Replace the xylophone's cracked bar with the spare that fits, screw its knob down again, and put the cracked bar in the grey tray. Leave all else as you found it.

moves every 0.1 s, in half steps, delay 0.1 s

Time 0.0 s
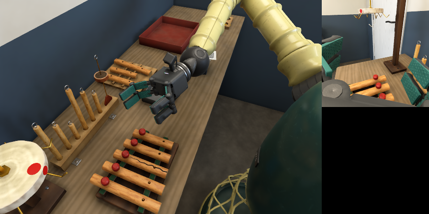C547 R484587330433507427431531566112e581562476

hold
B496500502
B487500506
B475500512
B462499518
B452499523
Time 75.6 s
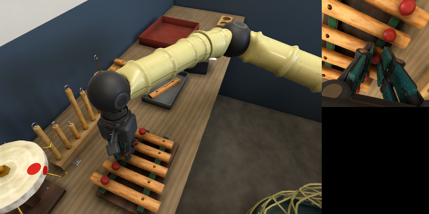C547 R472626324500600500404500528018e560584405

R501502497501604497500e525380478
R500502500501606497500
R500502500502606499500
R500502500501606497500
R500502500501606497500
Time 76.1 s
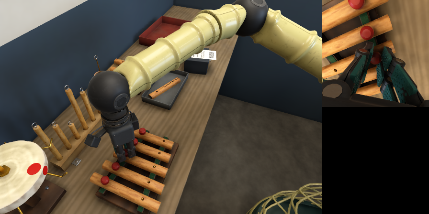C547 R472626324500600500463500593018e564562402

R501502497502606499500
R502502499500606500500
R500502500499606498500
R500502500501606497500
R501502497501606497500
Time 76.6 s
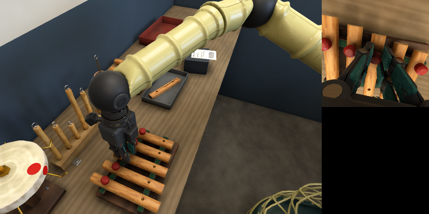C547 R472626324499600499558501581018e566554399

R501502497499606498500
R502502499501606497500
R500502500501606497500
R500502500501608497500
R500502500501592497500
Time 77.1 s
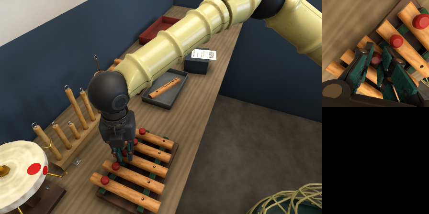C547 R472626324499600499600501495018e568545394

R500502500501550497500
hold
R500502500500502500500
hold
hold
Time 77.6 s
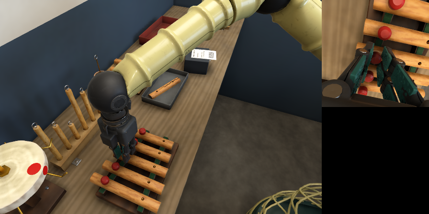C547 R472626324499600500589500454018e569541390

R500502500499498498514
R500502500500498500505
hold
hold
R501498497500482500500
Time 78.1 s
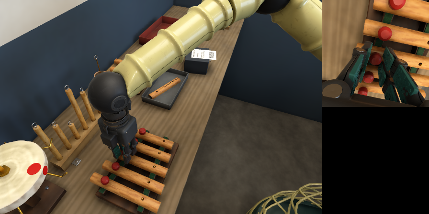C547 R472627324500600500589500454023e569541391

R500498500500442500500
R500498500500408500500
R500496500500394500500
R500496500501392502500
R500498500499392503500
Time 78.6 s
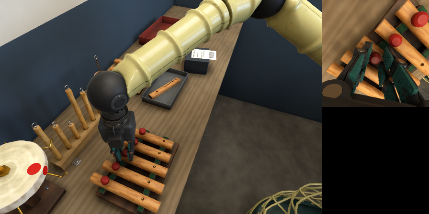C547 R472626324500600500599500511023e567547394

R500500500498392501500
R500500500500392500500
R500500500501392502500
R500500500499392503500
R502502499500392500500e492536515
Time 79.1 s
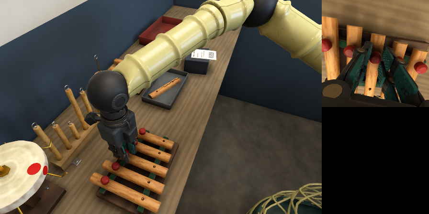C547 R472626324500600500543500590023e566555399

R501502497500394500500
R499500498501398502500
R500498500499398503500
R500500500500398500500
R500502500500396500500
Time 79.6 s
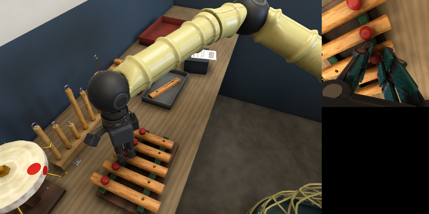C547 R472626324500600500448500586023e564563402

R499500498501398502500
R502500499501398502500
R500500500500398500500
R500500500500398500500
R500500500500396500500
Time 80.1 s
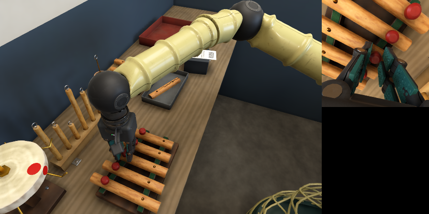C547 R472626324500600500400500506023e563568404

R502500499501396502500e497524506
R501500497499398503500
R500500500500398500500
R500500500500396500500
R501500497500398500500
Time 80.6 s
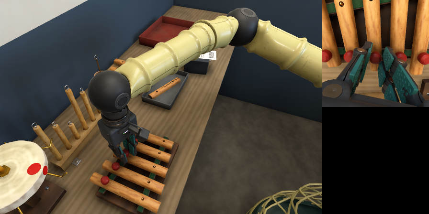C547 R472626324500600500438500421023e562574405

R500500500501398502500
R500500500501398502500
R499500498501398502500
R499500498500416500500e496518500
R502500499500458500500
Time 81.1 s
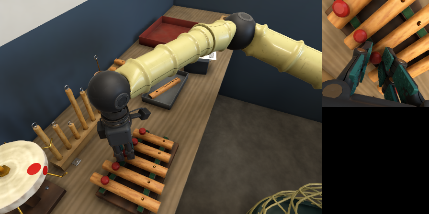C547 R472626324500600500530500405023e561577405

hold
R500498500
R500498500500500500500
R500500500
hold
R500500500500500500487
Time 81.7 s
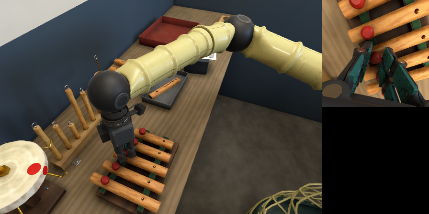C547 R472626324500600500548500412023e561579405

hold
hold
hold
R500500500500520500500
R500500500500560500500
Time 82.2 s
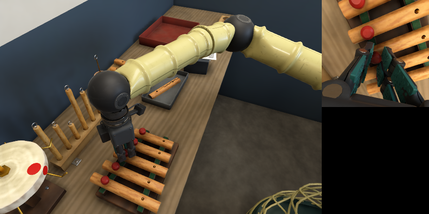C547 R472626324500600500548500412018e561579405

R500500500500590500500
R500500500499600498500
R500500500499602498500
R500500500501604497500
R500500500501602497500e500492496
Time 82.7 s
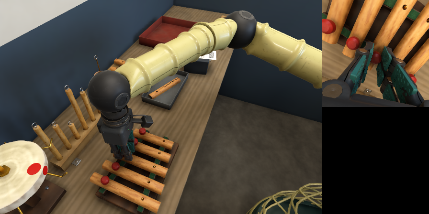C547 R472626324500600499473499404018e561575405

R500500500499602498500
R500500500500602500500
R500500500502602499500
R500500500499602498500
R500500500499604498500
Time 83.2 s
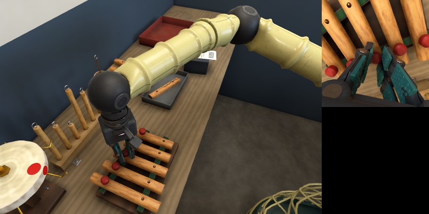C547 R472626324500600500406500467018e562571404

R500500500501602497500
R500500500501602497500
R500500500500602500500
R500500500500602500500e504482495
R500498500501602497500
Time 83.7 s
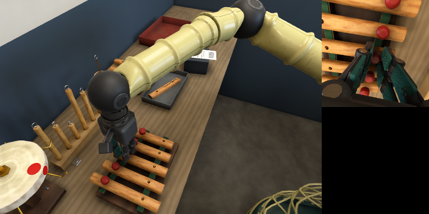C547 R472626324499600500419500559018e563565403

R500498500499604498500
R500500500500606500500
R500500500499608498500
R500500500499606498500
R500500500501606497500e503478489
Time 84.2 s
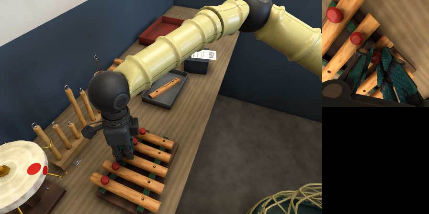C547 R472626324500600499505501600018e565559401

R500500500501608497500
R499500498502606499500
R500500500502606499500
R500500500499606498500
R500500500499608498500
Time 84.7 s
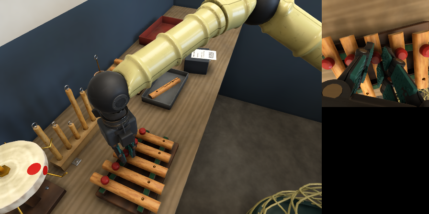C547 R472626324500600500587500550018e566551397

R500500500501608497500
R499500498501606497500
R499500498502580499500
R500500500502536499500
hold
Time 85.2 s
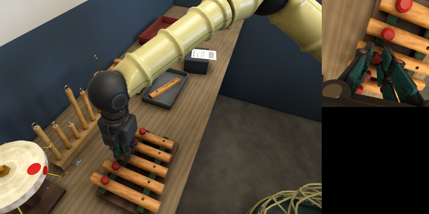C547 R472626324499600500592500460018e568542391

hold
R500500500500500500515
R500500500500500500505
hold
hold
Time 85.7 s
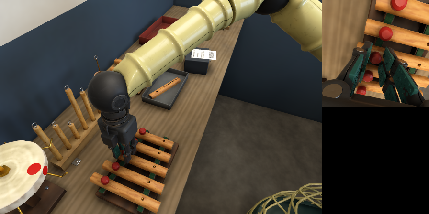C547 R472626324499600500590500457023e569542391

R501498497500490500500
R502498499500450500500e494522514
R500498500500412500500
R499500503500396500500
R500500500501394502500
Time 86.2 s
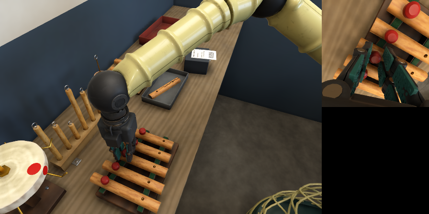C547 R472626324500600500600500491023e568546394

R502500499501394502500
R500500500498392501500
R500500500498392501500
R500500500501392502500
R502500499501394502500
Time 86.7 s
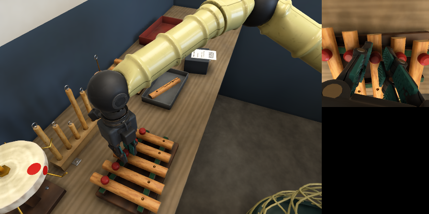C547 R472626324500600499561501579023e566554399

R499500498500394500500
R499500498500392500500
R500500500501392502500
R502500499499396503500
R500500500498398501500e491532509
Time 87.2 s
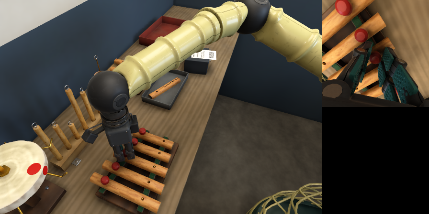C547 R472626324500600500466500594023e564561401

R500502500500398500500
R500500500501398502500
R502498499501398502500
R500500500500398500500
R499502498500398500500
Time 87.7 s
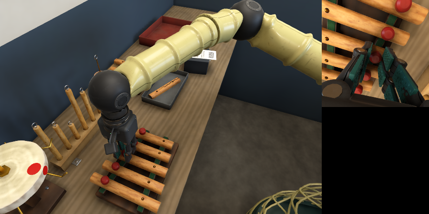C547 R472626324499600500403499525023e563568404

R499500498501398502500
R502498499501398502500
R502500499500398500500
R500502500500398500500e495524503
R500500500501398502500
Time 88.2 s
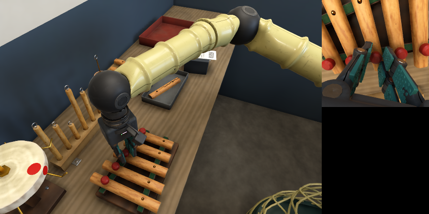C547 R472626324500600500424500435023e562572405

R500498500501398502500
R502498499500398500500
R501502497500398500500
R499502498501398502500
R500500500501414502500
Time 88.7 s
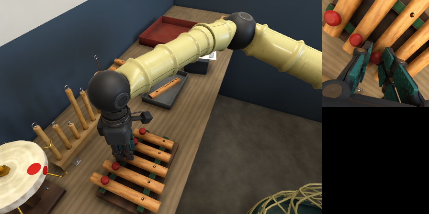C547 R472626324500600500510500400023e561577405

R500498500500454500500
hold
hold
R502500499500500500487
hold
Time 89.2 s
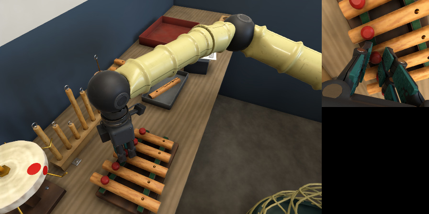C547 R472626324500600500547500412023e561578405

R500500500
hold
R500500500500504500500
R500500500500534500500e501502502
R500500500500574500500
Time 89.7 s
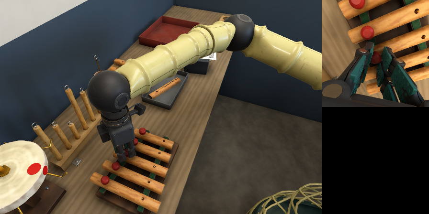C547 R472626324500600500547500412018e561578405

R500500500499596498500
R500500500501602497500
R500500500501604497500
R500500500500602500500e502488499
R500500500500600500500
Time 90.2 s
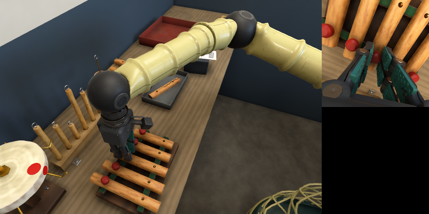C547 R472626324500600500465500406018e561575405

R500500500499602498500
R500500500499604498500
R500500500501602497500
R500500500501602497500
R500500500500602500500e503486496
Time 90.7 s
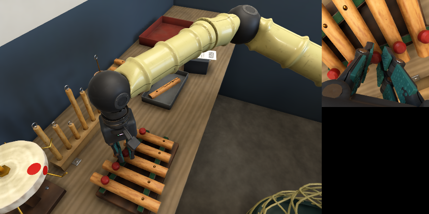C547 R472626324500600500403500474018e562570404

R500500500500602500500
R500500500501602497500
R500500500501602497500
R500500500499602498500
R500500500499602498500
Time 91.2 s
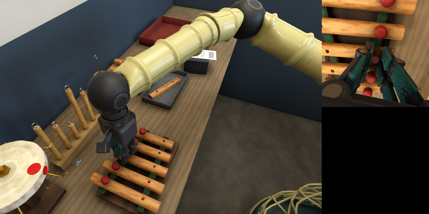C547 R472626324500600500424500565018e563565403

R500500500501602497500
R500500500502602499500e503482494
R500500500500604500500
R500500500499606498500
R500500500501608497500
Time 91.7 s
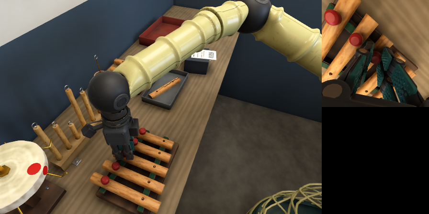C547 R472626324500600500510500600018e565560401

R500500500502606499500
R500500500500608500500
R500500500501608497500
R500500500501606497500
R500500500502606499500
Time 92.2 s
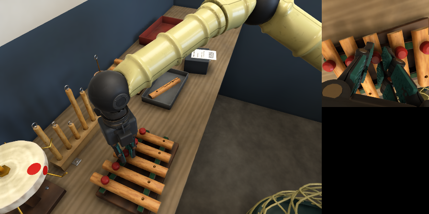C547 R472626324500600499590500544018e566551397

R500500500502608499500
R500500500501604497500
R500500500499566498500
R500500500500524500500
hold
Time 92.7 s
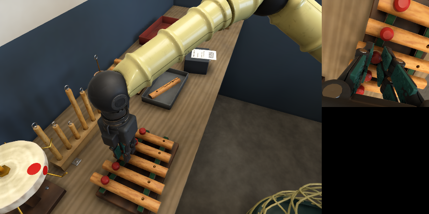C547 R472626324499600499591500459018e568543392

hold
R500500500502500499515
R500500500500500500505
R499498498500496500500
R500498500500460500500
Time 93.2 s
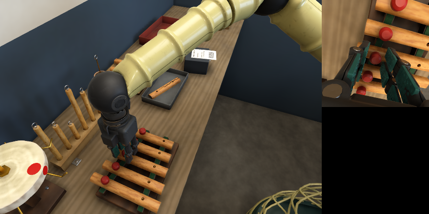C547 R472626324499600500590500457032e568543392

R502500499500418500500e491534523
R501502502500398500500
R501502502500392500500
R500500500501392502500
R499500498499392503500
